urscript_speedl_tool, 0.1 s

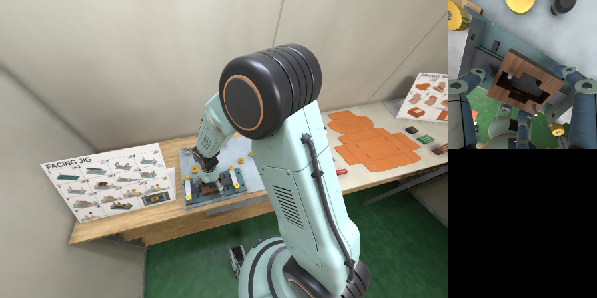R -62 666 311, 0 100 1, 97 0 23, 116, tips 0 -66 147, 57 33 147, -57 33 147. Base. Camera 734, 0 79 61, 100 0 0

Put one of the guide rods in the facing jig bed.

speedl(in_tool([0.001, 0.000, -0.052, 0.00, 0.00, 0.00]), a=5)
rq_move(46)
set_thumb([0.000, 0.000, 0.000])
set_index([0.000, 0.000, 0.000])
set_middle([0.000, 0.000, 0.000])
set_base([0.000, 0.000, 0.00])
